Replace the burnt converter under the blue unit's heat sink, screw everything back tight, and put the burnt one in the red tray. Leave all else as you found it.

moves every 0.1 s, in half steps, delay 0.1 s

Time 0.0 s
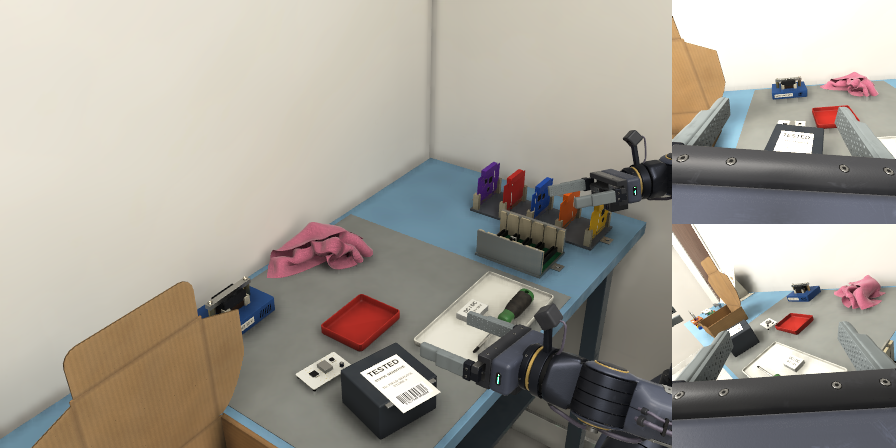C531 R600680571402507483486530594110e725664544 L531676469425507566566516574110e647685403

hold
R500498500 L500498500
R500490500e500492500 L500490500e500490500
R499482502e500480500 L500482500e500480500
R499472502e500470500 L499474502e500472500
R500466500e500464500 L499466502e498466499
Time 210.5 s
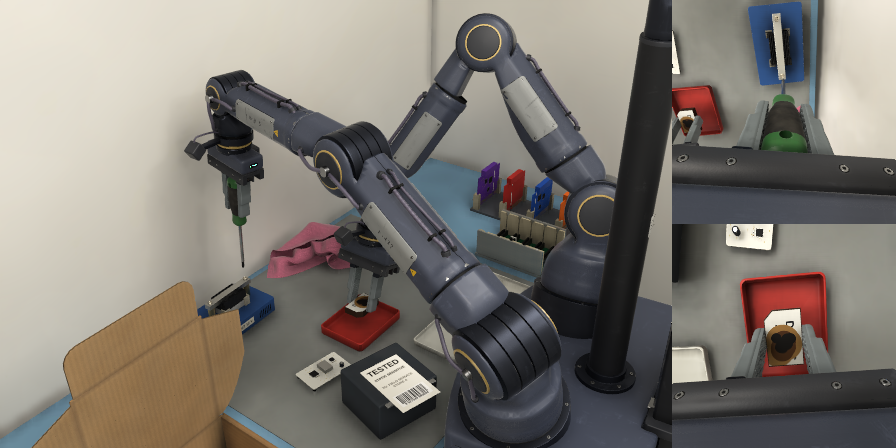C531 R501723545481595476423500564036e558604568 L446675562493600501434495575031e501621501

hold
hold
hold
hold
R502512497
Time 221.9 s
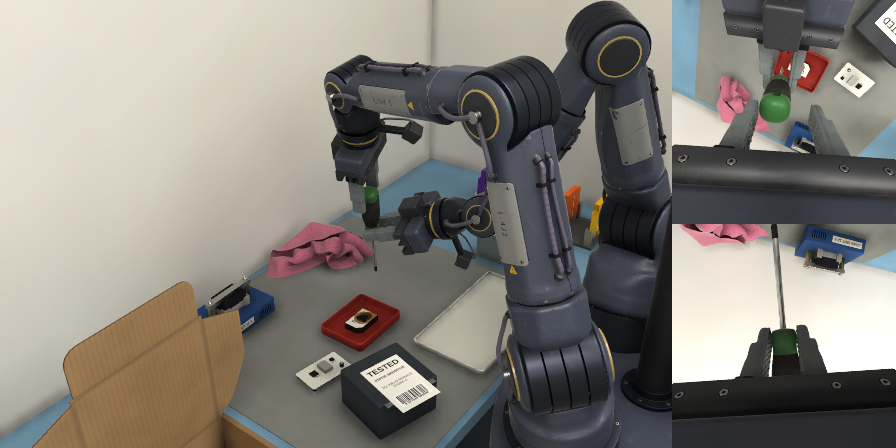C531 R508677543422539548456518412025e591584510 L505653531506597525461526411052e546582451

R536520502471524497500 L482478395
R538520501471526497500 L486486407
R540520502471526497500 L490490430
R540520502470526496500e520494505 L493494457
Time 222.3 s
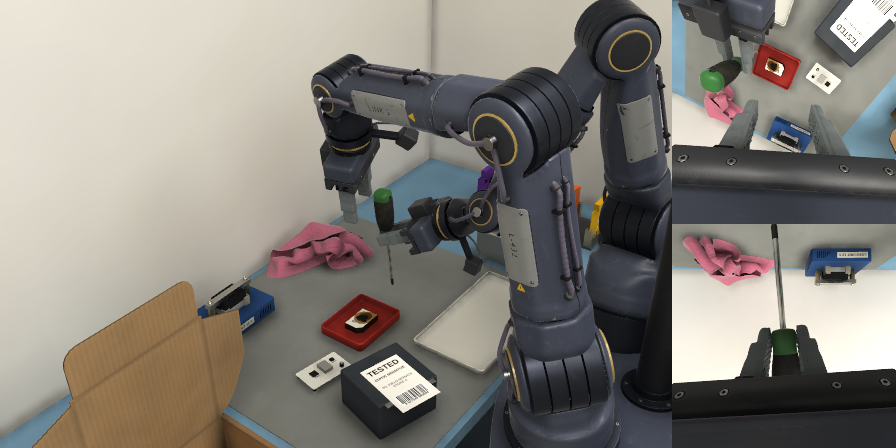C531 R516681543431551552440502420025e595583511 L501648511506596526461526411052e546581434

R537520503470524496500e519494506 L498498480
R537522503471524497500
R540522502471526497500 L504498500
R539520500471526497500 L503498502
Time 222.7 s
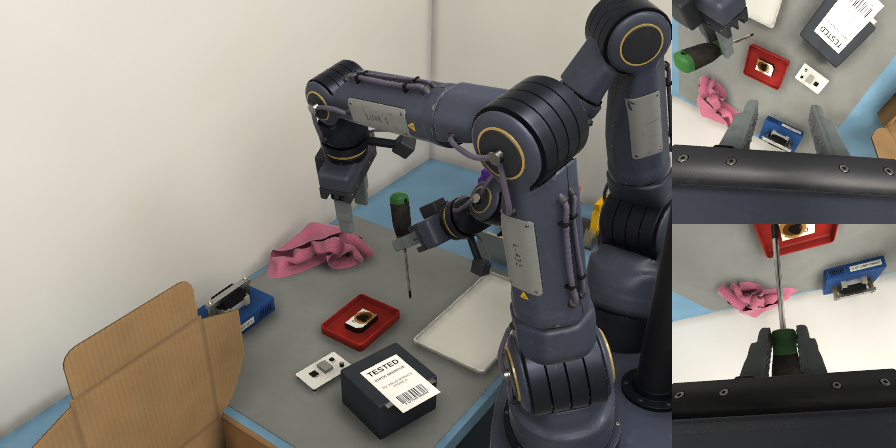C531 R523686544442564551426487434025e599582513 L500648507506597525462526411052e546581432

R538520499471524497500
R539520500470526496500
R539520500470526496500
R539520500471526497500
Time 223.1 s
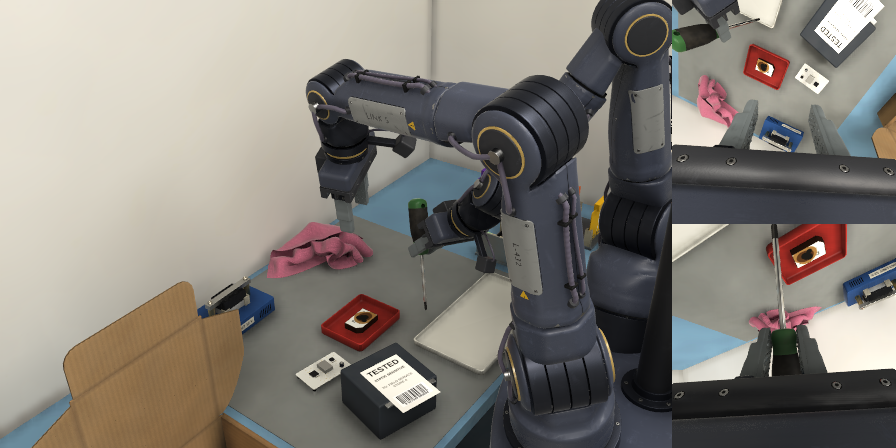C531 R531691544453576546415476453025e602581519 L500648507506597525462526411052e546581432

R539520500471526497500
R538520499471524497500
R539520497470524496500
R537520496470526496500
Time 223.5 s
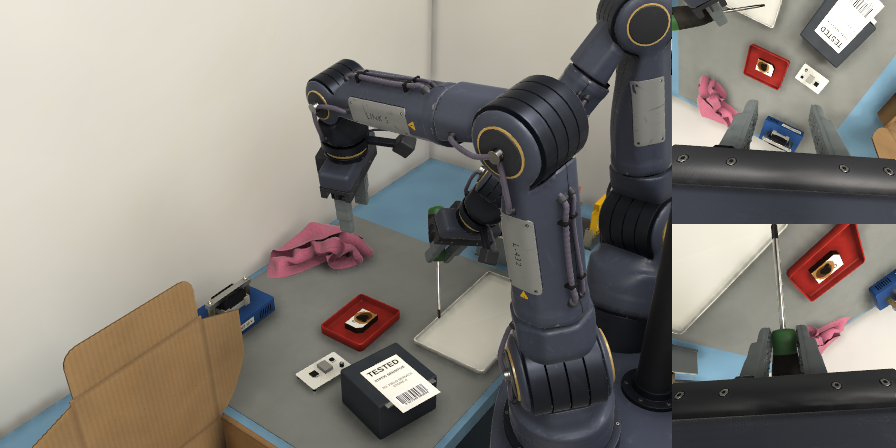C531 R539695544463585536408470475025e605580526 L501648507506597525462526411052e546581432

R538520499471526497500
R539520497471526497500
R537518496471524497500
R537516496471524497500
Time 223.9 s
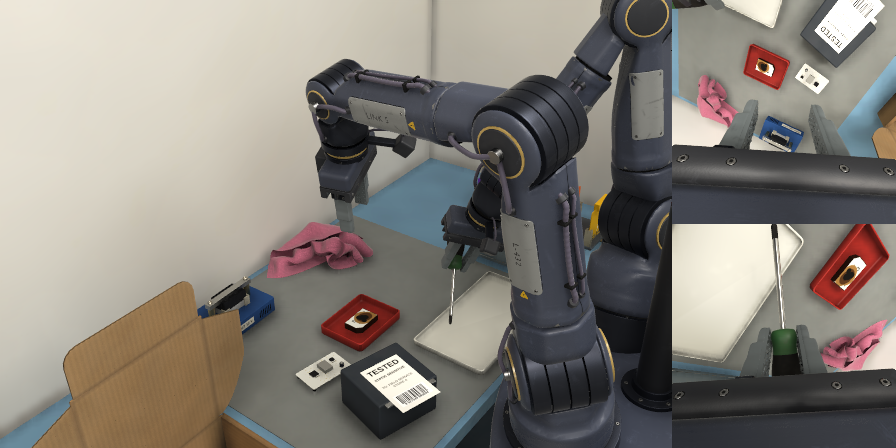C531 R547700543470593523405470500025e609581534 L501648507506597525462526411052e546581432

R537518496471526497500
R537518496471526497500
R535518495470526496500
R534516497470524499500
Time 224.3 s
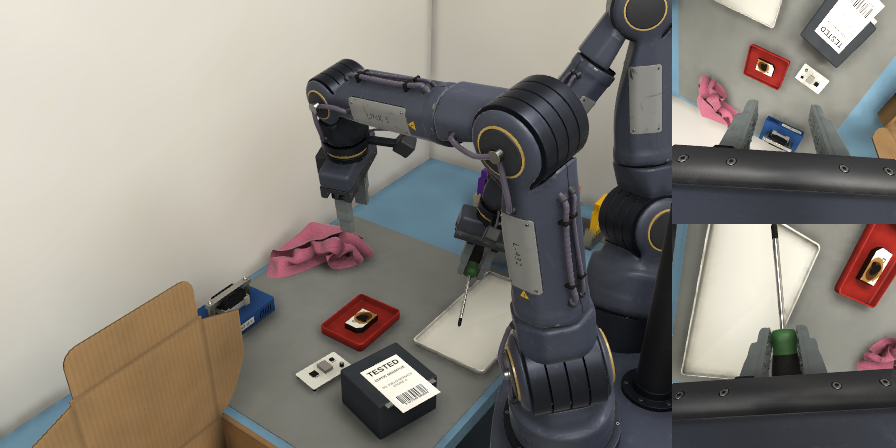C531 R554704543475597508407474525025e612582541 L501648507506597525461526411052e546581432

R534516497471524497500
R535516495471526497500
R533516494471526497500
R535520495471524497500
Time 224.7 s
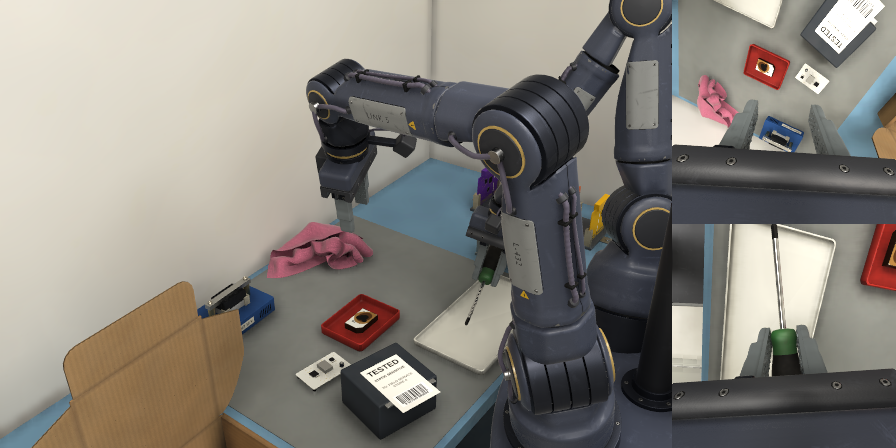C531 R561708542477597491413483546025e616584548 L501648507506597525461526411052e546581432

R535526495470524496500
R530536496473522498500
R524550498478520499500
R519554499485514498500
